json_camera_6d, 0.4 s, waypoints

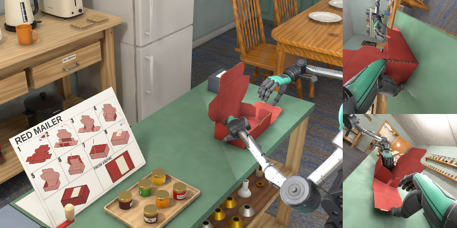R 424 -58 1967, -47 87 11, -65 -26 -72, 61, tips 15 7 124, 21 83 125, 4 83 125, -12 84 121, -28 86 109. L 214 95 1761, -44 47 77, -58 51 -64, 5, tips 12 -37 123, 21 -56 123, 5 -58 124, -13 -60 121, -27 -62 109. Base. Camera 1805, 1 -86 -50
{"right": {"position": [0.424, -0.058, 1.967], "rotation": [0.597, 0.411, -0.689, -0.647, -0.261, -0.717], "gripper": 0.061, "thumb": [0.015, 0.007, 0.124], "index": [0.021, 0.083, 0.125], "middle": [0.004, 0.083, 0.125], "ring": [-0.012, 0.084, 0.121], "little": [-0.028, 0.086, 0.109]}, "left": {"position": [0.214, 0.095, 1.761], "rotation": [0.688, 0.724, -0.047, -0.576, 0.506, -0.642], "gripper": 0.005, "thumb": [0.012, -0.037, 0.123], "index": [0.021, -0.056, 0.123], "middle": [0.005, -0.058, 0.124], "ring": [-0.013, -0.060, 0.121], "little": [-0.027, -0.062, 0.109]}, "base": [0.000, 0.000, 0.000]}

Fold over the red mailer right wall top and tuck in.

{"right": {"position": [0.419, -0.063, 1.959], "rotation": [0.597, 0.405, -0.692, -0.644, -0.273, -0.715], "gripper": 0.045, "thumb": [0.020, 0.025, 0.123], "index": [0.021, 0.084, 0.125], "middle": [0.004, 0.083, 0.125], "ring": [-0.012, 0.084, 0.121], "little": [-0.028, 0.086, 0.110]}, "left": {"position": [0.212, 0.109, 1.769], "rotation": [0.686, 0.725, -0.055, -0.577, 0.497, -0.648], "gripper": 0.000, "thumb": [0.016, -0.052, 0.118], "index": [0.021, -0.053, 0.122], "middle": [0.005, -0.056, 0.123], "ring": [-0.012, -0.058, 0.120], "little": [-0.027, -0.062, 0.109]}, "base": [0.000, 0.000, 0.000]}
